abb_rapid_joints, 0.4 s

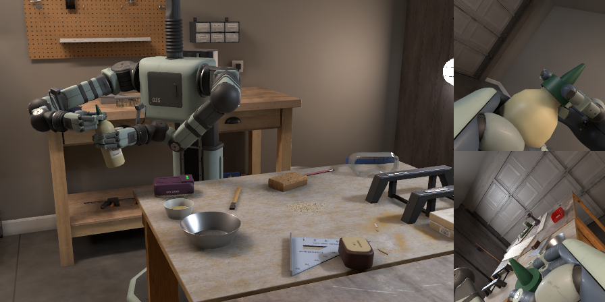R joints 71 31 113 75 29 -49 -21, 517 28 222, -66 74 10, 74 67 -7, 9, tips 12 24 103, 13 53 104, 5 39 50, -9 36 46. L joints 92 30 43 120 -71 54 -36, 531 8 160, 49 -87 -3, -87 -49 -2, 23, tips 12 -13 105, 14 -52 102, 3 -44 105, -10 -48 102. Torso joints 706. Camera 1644 952 495, -88 -41 -26, -42 91 0
T_ROB_R: MoveAbsJ [70.8,30.7,113.3,75.5,28.7,-49.1,-21.0], vmax, fine, tool0;
T_ROB_R: g_MoveTo 9.4;
T_ROB_R: Set_thumb [11.9,23.7,103.2];
T_ROB_R: Set_index [13.3,53.0,103.7];
T_ROB_R: Set_middle [5.4,38.5,50.0];
T_ROB_R: Set_ring [-9.0,35.9,46.5];
T_ROB_L: MoveAbsJ [92.1,29.7,43.3,120.4,-70.7,53.8,-36.1], vmax, fine, tool0;
T_ROB_L: g_MoveTo 22.8;
T_ROB_L: Set_thumb [11.9,-12.9,105.1];
T_ROB_L: Set_index [13.8,-52.2,102.4];
T_ROB_L: Set_middle [3.4,-44.4,104.6];
T_ROB_L: Set_ring [-10.5,-47.5,101.7];
Set_torso [706.0];

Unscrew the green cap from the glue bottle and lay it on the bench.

T_ROB_R: MoveAbsJ [75.1,25.7,107.9,65.4,30.1,-61.8,-23.8], vmax, fine, tool0;
T_ROB_R: g_MoveTo 0.0;
T_ROB_R: Set_thumb [19.1,64.6,78.4];
T_ROB_R: Set_index [21.9,15.0,78.1];
T_ROB_R: Set_middle [5.3,38.3,52.4];
T_ROB_R: Set_ring [-8.9,36.0,46.9];
T_ROB_L: MoveAbsJ [92.7,30.1,43.0,120.2,-69.5,52.6,-34.4], vmax, fine, tool0;
T_ROB_L: g_MoveTo 8.4;
T_ROB_L: Set_thumb [16.8,-52.0,95.1];
T_ROB_L: Set_index [17.0,-31.2,94.1];
T_ROB_L: Set_middle [3.3,-37.8,101.1];
T_ROB_L: Set_ring [-9.5,-44.2,100.0];
